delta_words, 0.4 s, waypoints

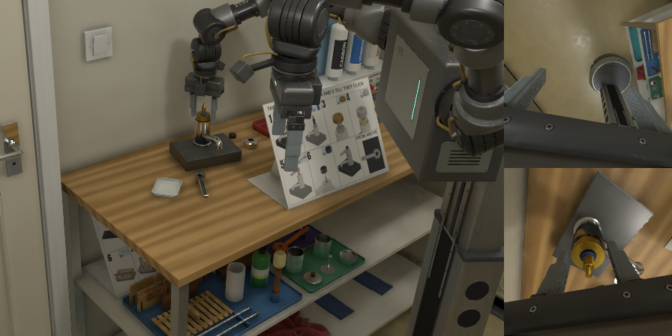R -79 930 1941, 0 100 0, 96 0 -28, 52. L 92 519 989, 0 100 0, -12 0 99, 110. Base. Camera 1890, 4 50 87, 100 -8 0

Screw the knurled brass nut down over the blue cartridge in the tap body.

R right 0 tipaway 0 close 21 L right 0 B500500500
